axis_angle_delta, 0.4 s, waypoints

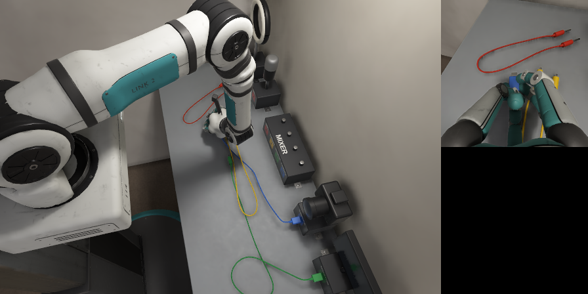R 407 368 37, -20 72 -66, 70 -37 -61, 19, tips 0 17 124, 17 -6 147, 11 10 145, 13 -17 91, -14 -8 145. Base. Camera 291 -268 936, 11 49 -87, 97 -23 0

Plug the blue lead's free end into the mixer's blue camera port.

position: -1.3 -4.2 5.1; rotation: -0.01 0.00 -1.00 16.3; gripper: 0.4; thumb: 0.0 0.2 -0.3; index: 0.0 0.0 0.0; middle: -1.5 -1.5 -1.3; ring: 0.0 0.0 0.2; little: 1.6 1.1 -1.0
base: 0.0 0.0 0.0
